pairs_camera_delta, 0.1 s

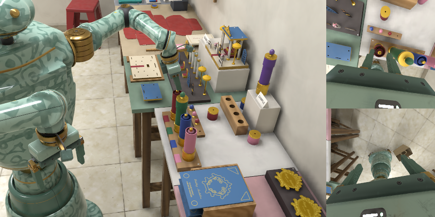R -262 163 844, -4 79 61, -67 44 -60, 110. L 59 -99 1333, 24 73 64, 18 61 -77, 36. Base. Camera 941, 4 -79 -61

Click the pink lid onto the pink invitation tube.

R: position x=+0 y=+0 z=+0 | L: position x=+0 y=+0 z=+0 rotation rx=+0.0 ry=+0.1 rz=-0.1 | base forward=+3 left=+5 turn_left=+0.0
